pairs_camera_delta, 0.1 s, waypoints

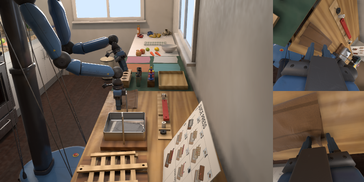R -110 93 1549, 3 90 44, -7 44 -90, 53. L -81 -150 1703, 38 93 -1, 37 -16 -92, 30. Base. Camera 709, -3 -92 -40

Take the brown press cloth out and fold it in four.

R: position x=+1 y=+1 z=+5 rotation rx=-0.2 ry=+0.1 rz=-0.1 grip=-17 | L: position x=+1 y=+0 z=+0 | base forward=+0 left=+0 turn_left=+0.0
